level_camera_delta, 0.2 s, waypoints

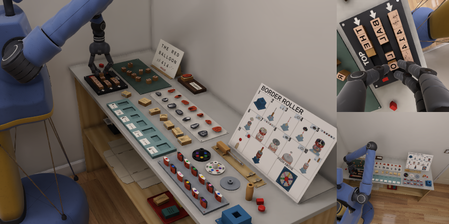R -374 1015 2107, -3 100 -2, -100 -3 -7, 14, tips 0 -19 176, 15 20 178, -15 14 176. Base. Camera 1065, 0 52 85, 100 0 0

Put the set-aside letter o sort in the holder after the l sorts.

R501502499497500501486t500505498i500491497m500500500 B500500500
